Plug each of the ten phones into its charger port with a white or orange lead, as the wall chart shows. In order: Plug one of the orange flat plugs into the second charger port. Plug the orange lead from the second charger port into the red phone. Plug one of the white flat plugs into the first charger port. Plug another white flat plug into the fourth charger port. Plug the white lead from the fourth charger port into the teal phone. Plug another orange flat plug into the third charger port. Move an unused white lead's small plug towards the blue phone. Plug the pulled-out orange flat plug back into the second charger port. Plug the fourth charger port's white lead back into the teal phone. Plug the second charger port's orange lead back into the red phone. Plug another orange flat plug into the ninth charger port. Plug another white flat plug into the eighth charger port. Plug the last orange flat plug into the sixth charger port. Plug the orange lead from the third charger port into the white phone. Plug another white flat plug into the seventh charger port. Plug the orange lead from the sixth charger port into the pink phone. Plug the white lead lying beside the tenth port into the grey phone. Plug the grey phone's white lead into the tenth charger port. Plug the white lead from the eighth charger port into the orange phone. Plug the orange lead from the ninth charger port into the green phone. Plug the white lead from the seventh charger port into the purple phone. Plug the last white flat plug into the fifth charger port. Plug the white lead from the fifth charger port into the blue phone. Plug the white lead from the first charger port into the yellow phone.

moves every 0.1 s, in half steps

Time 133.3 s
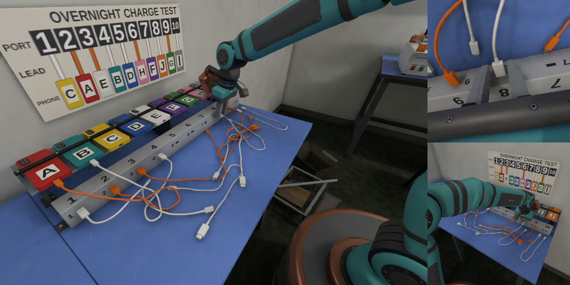C536 R507594419484598512441500419026

R536456494498548498500
R555470494495574495500
R567486492495592495500
R576496490493602496500
R580502489493606496500
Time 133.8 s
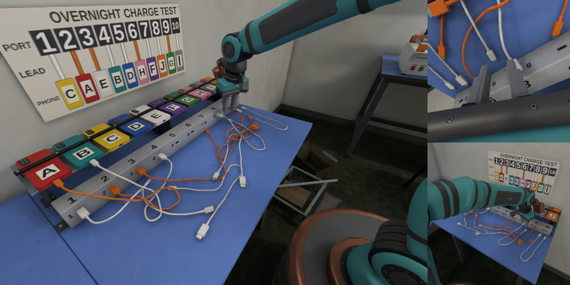C536 R517590418492599515412499453026

R581504487493608496500
R581504487490610498500
R581504487490610498500
R579504487490610500500
R577504486492608500500
